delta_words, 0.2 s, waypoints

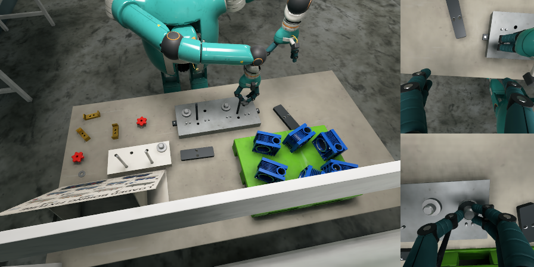R 196 738 612, 0 100 0, 99 0 17, 12, tips 0 -14 144, 12 15 146, -12 15 146. L 319 601 706, 1 100 0, -99 1 -17, 126, tips 0 75 145, 12 -74 147, -12 -74 147. Base. Camera 822, -1 87 50, 100 1 0

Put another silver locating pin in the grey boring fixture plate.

R down 7 tipaway 0 close 11t500530482i500473487m500475488 L right 0
